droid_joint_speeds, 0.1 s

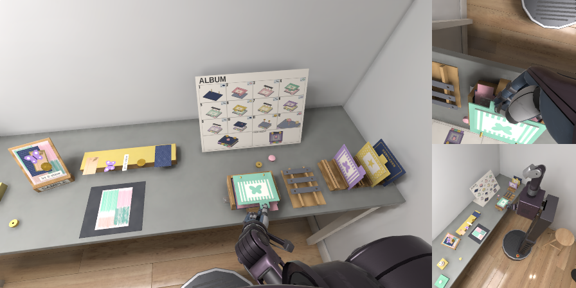R joints -29 12 -18 118 143 66 70, 306 -222 922, 78 -60 -19, -12 15 -98, 0, tips 12 34 103, 19 42 105, 5 43 104, -9 36 47, -19 35 43. Torso joints 864. Base. Camera 120 -20 1576, 57 -14 -81, -24 -97 0

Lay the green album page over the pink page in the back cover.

[-0.03, 0.01, 0.01, 0.00, -0.01, -0.03, 0.02, 1.00, 0.000, 0.000, 0.000, 0.000, 0.000, 0.000, 0.000, 0.000, 0.000, 0.000, 0.000, 0.000, 0.000, 0.000, 0.000, 0.000, 0.000, 0.000, 0.00]
